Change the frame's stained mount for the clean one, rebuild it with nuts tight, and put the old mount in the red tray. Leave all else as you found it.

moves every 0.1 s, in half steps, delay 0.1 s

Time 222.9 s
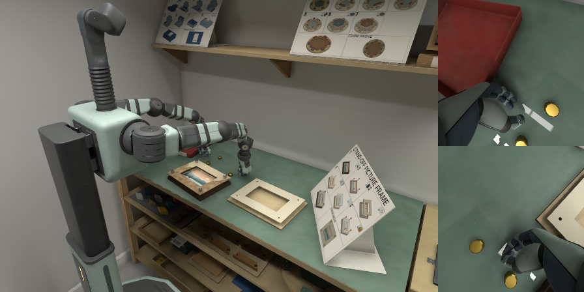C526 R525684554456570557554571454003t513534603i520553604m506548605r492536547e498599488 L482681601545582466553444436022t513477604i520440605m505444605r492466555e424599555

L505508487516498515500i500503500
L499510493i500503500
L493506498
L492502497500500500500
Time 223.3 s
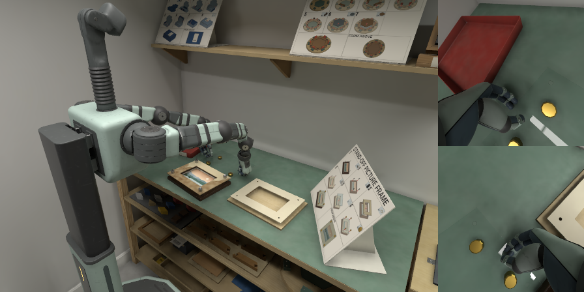C526 R525684554456570557554571454003t513534603i520553604m506548605r492536547e498599488 L483683600539588472557453433021t512477605i520444605m505444605r492466555e427605550

hold
hold
hold
hold
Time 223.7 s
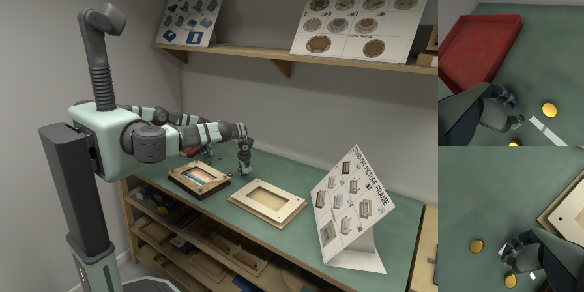C526 R525684554456570557554571454003t513534603i520553604m506548605r492536547e498599488 L483683600539588472557453433020t513477605i520444605m505444605r492466555e427605550

L492498497
L490496495
Rt498514494 L490496495
hold
hold
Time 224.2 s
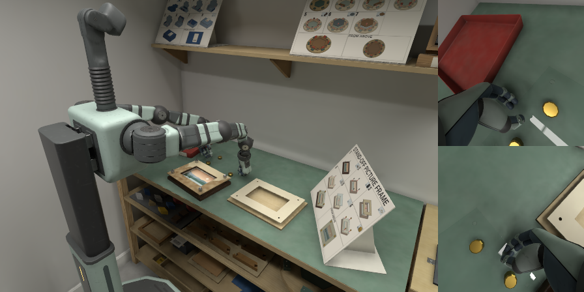C526 R525684554456570557554571454003t513534603i520553604m506548605r492536547e498599488 L483683599539588472557453433020t513477605i520444605m505444605r492466555e427604550

L494500497
L494504497
hold
hold
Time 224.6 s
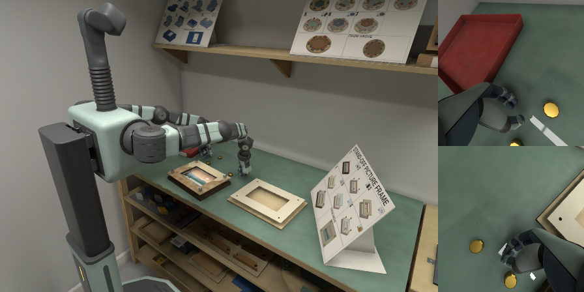C526 R525684554456570557554571454003t513534603i520553604m506548605r492536547e498599488 L483683600539588473557453433021t512477605i520444605m505444605r492466555e427604550

Rt499510496i500496499m499490494 Lt501502500i500498500m500498500
Rt499504499i500499500m499496499 Lt501506500i500494500m500495501
R495502494t500499500i500501500m500501500 Lt501507500
Lt500506500m500495501
Ri500501500m500501500 Lt500502500m500494501
